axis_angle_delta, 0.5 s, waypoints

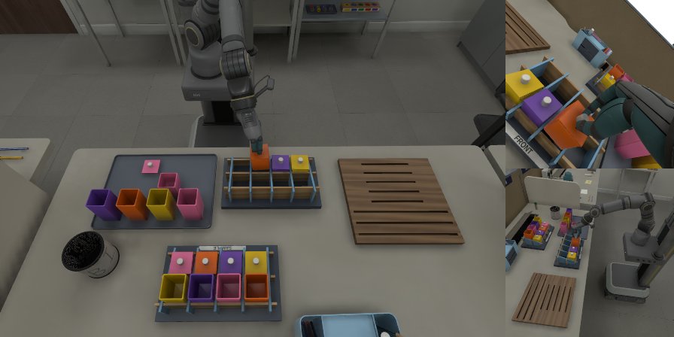R 573 198 131, 3 13 -99, 99 14 5, 2, tips 13 28 104, 14 49 105, 6 37 53. Base. Camera 1009 188 694, -55 -1 -83, 0 100 -1

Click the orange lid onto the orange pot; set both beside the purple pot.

position: 0.8 -0.4 -0.7; rotation: 0.37 0.91 -0.21 0.1; gripper: 0.0; thumb: 0.1 1.2 -0.4; index: 0.2 -1.1 -0.4; middle: 0.0 -0.1 0.1
base: 0.0 -0.1 0.0
